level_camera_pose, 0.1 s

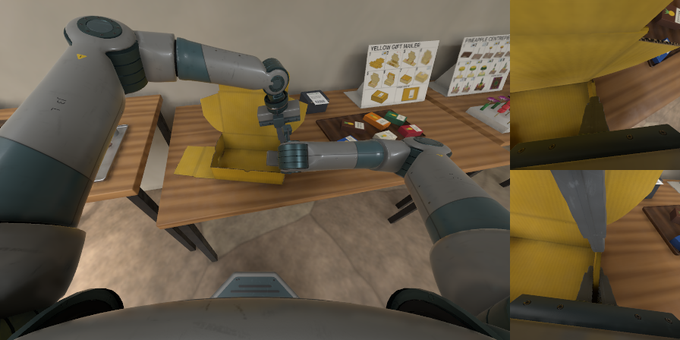R 112 514 453, 7 78 63, 99 -1 -10, 10. L 110 445 487, 25 97 8, 97 -24 -9, 0. Base. Head 0 51. Camera 542, 0 78 62, 100 0 0
R528628363507578563599499490010 L527611372525597508597476491000 B500500500 E500500

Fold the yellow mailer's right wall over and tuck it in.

R528628363507578563599500490008 L526618372522597508597479491000 E501500
